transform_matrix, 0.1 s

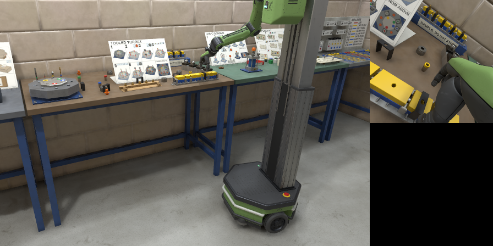R 306 -467 950, 4 0 -100, 24 -97 1, 43, tips 15 7 124, 15 86 125, 6 44 74, -10 40 66. Base. Camera 1030 1537 1472, -26 -87 -41, -96 27 3
matrix: 0.969 0.243 0.041 0.306 0.243 -0.970 -0.004 -0.467 0.039 0.014 -0.999 0.950; gripper: 0.043; thumb: 0.015 0.007 0.124; index: 0.015 0.086 0.125; middle: 0.006 0.044 0.074; ring: -0.010 0.040 0.066
base: 0.000 0.000 0.000

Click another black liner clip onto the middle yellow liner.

matrix: 0.969 0.243 0.040 0.306 0.244 -0.970 -0.002 -0.468 0.039 0.011 -0.999 0.950; gripper: 0.042
base: 0.005 0.000 0.001
